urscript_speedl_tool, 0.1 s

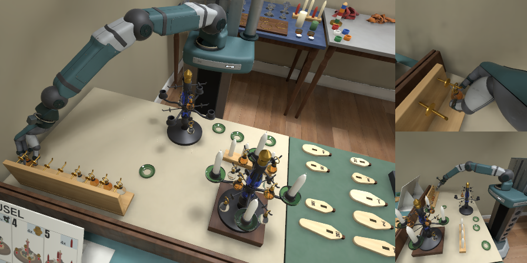R -505 717 486, 9 76 -64, -95 26 17, 13, tips 15 26 124, 15 63 126, 7 45 63. Base. Camera 785, 6 73 68, 100 -8 0

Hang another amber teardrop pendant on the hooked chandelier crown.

speedl(in_tool([0.001, -0.012, -0.047, 0.00, 0.00, 0.00]), a=5)
rq_move(255)
set_thumb([0.000, 0.000, 0.000])
set_index([0.000, 0.000, 0.000])
set_middle([0.000, 0.000, 0.000])
set_base([0.000, 0.000, 0.00])
